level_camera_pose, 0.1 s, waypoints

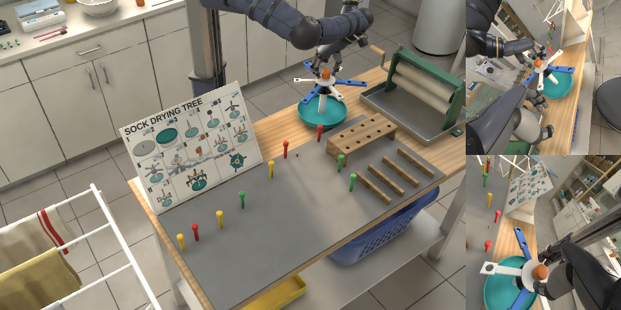R 286 925 1323, 0 100 0, -100 0 -3, 38, tips 15 21 124, 24 74 126, 6 73 125, -10 41 66, -22 39 60. L 376 922 1524, 0 100 0, 22 0 98, 35, tips 15 -22 124, 23 -72 125, 6 -72 125, -10 -40 66, -21 -39 60. Base. Camera 1984, -4 71 71, 100 5 0
R572731581500600500400500497038t500500500i500500500m500500500r500500500l500500500 L594731631500600500522500598035t500500500i500500500m500500500r500500500l500500500 B500500500

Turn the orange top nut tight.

R572731581500600500400500498023t500509500i500490500m500491500r500500499 L594731631499600500522500598035t499499500
